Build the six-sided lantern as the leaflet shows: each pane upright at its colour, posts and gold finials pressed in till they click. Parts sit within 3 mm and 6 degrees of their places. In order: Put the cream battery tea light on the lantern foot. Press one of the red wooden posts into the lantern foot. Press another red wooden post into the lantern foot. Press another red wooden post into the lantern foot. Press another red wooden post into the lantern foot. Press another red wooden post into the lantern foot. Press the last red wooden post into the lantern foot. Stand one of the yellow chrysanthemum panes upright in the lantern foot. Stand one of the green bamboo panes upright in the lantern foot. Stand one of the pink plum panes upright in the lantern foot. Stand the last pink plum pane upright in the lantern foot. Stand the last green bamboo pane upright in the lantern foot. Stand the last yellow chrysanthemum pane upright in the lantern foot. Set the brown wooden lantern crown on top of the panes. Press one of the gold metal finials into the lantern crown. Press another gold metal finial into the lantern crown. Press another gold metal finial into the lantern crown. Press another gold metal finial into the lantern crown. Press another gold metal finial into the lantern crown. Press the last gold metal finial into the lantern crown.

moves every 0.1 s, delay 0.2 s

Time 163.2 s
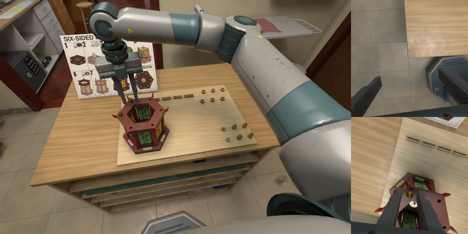C551 R457603360500600500595500530033e542547361 L371590294500600500597500525128e343509215 E486550

R503483499
R508469498
R521462496500501500500
R536465494e532472501
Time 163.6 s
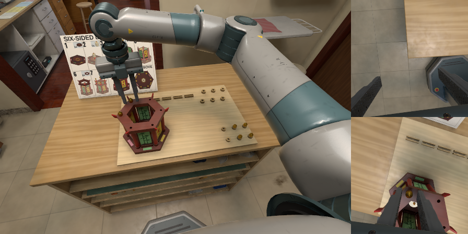C551 R458601360500600500595500530033e542544360 L371590294500600500597500525128e343509215 E486550

R553476491500502500500e550471500
R563487489500502500500e561479499
R570499488499503500500
R570506488
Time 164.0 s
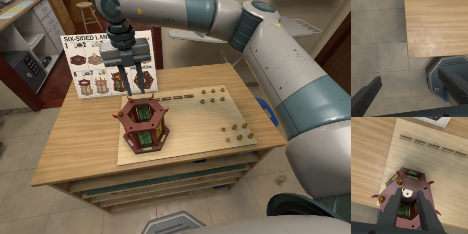C551 R470591359500600501596500529033e557535361 L371590294500600500597500525128e343509215 E486550

R570512488499502499500
R569516488499502499500
R569518488500502499500
R569520488500503500500
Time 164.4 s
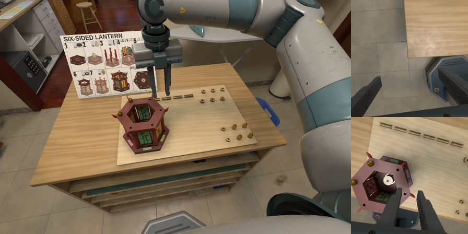C551 R490592355499600501596501527033e574537360 L371589294500600500597500525128e343509215 E486550

R569522488e567514476
R568524488499502499500
R566525489499502499500
R565526489499502499500
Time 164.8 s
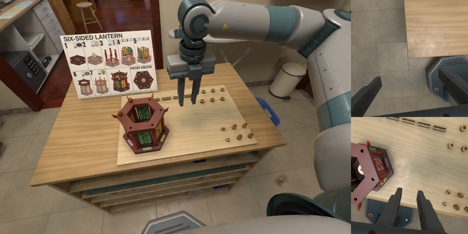C551 R516600351499600501597501524033e603543351 L371590294500600500597500525128e342509215 E486550

R565528489499503499500
R565529489
R564531488500502500500
R562532489500502500500
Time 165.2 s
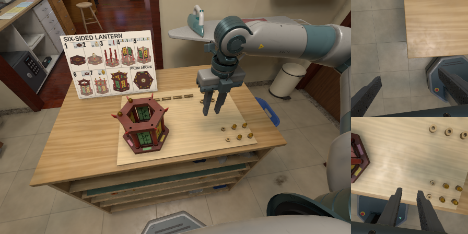C551 R538609348500600500598500521033e625550338 L371590294500600500597500525128e342509215 E486550

R559534490500502500500
R553534491500502499500
R542532492500502499500
R529527494
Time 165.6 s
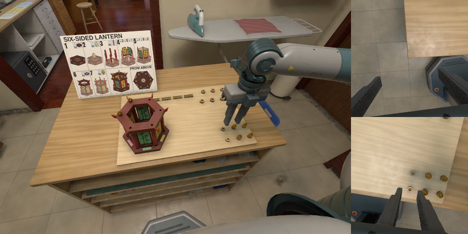C551 R558620345499600500598501519033e642555320 L370590294500600500597500525128e342509215 E486550

R516517497
hold
hold
hold
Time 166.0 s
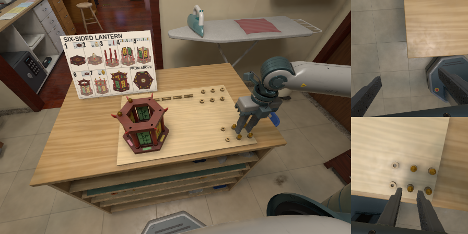C551 R568629343500600500598500518033e647556313 L370590294500600500597500525128e342509215 E486550

hold
hold
hold
R499499499
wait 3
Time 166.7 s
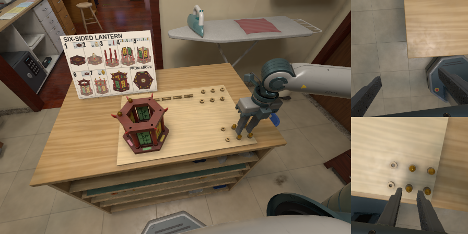C551 R568629343500600500598500517033e647556313 L370590294500600500597500525128e342509215 E486550

R500510499
R500521499
R500527499
R500525499
R500516499
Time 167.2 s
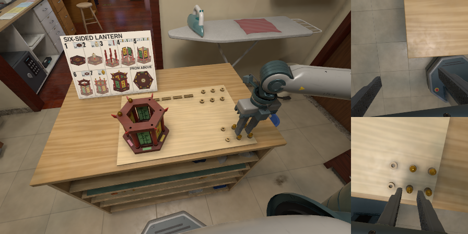C551 R567632343500600500598500517033e647557313 L370590294500600500597500525128e342509215 E486550

hold
hold
R500499499501500500466
hold
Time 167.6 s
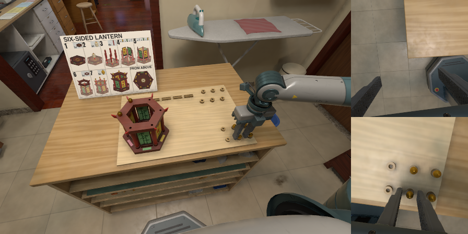C551 R567639343500600500598500518033e646560313 L370590294500600500597500525128e342509215 E486550

hold
hold
hold
hold
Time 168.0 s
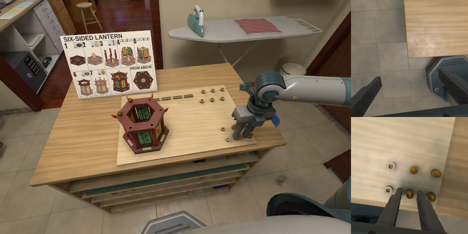C551 R567639343500600501598500518033e646560313 L370590294500600500597500525128e342509215 E486550

hold
hold
R500497499
R500485499
R498471499500501501500
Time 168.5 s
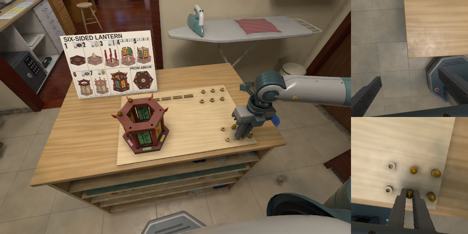C551 R567639343500600501598500518014e646560313 L370590294500600500597500525128e342509215 E486550

R488458498
R477453496499502500500
R462454494e472487539
R452457494499502499500
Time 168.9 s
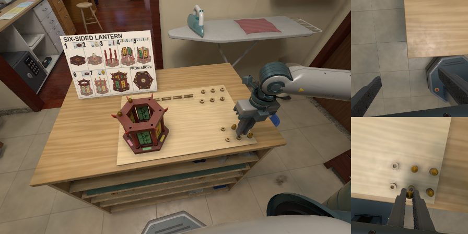C551 R565629343499600501599501516014e646558313 L370590294500600500597500525128e342509215 E486550

R444462493500502500500
R441466492500502500500
R439469491500502500500e442486552 Le501500501
R438471491500502501500e437483549
